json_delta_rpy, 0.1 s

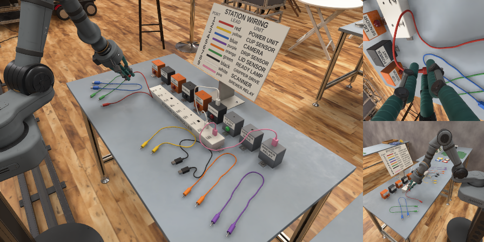R 583 272 124, 52 20 -83, -69 -47 -55, 17. Base. Camera 178 -742 694, 45 64 -62, 82 -57 0

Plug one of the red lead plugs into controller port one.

{"arm": {"position": {"x": 11.0, "y": -0.9, "z": 1.7}, "rotation": {"roll": -0.6, "pitch": -4.9, "yaw": -0.7}, "grip": 0.00}}
